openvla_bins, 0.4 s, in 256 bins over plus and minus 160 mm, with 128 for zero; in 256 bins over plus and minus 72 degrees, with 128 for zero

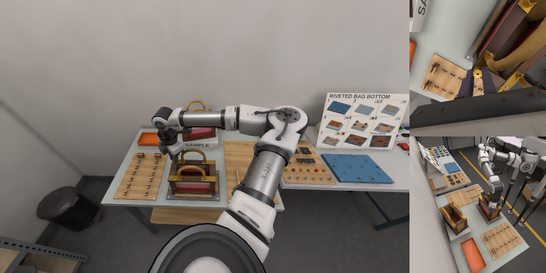R -137 100 641, 0 71 70, 70 50 -51, 18. Base. Camera 665, 0 -72 -70

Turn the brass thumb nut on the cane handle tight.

128 128 128 128 157 157 77 128 128 128
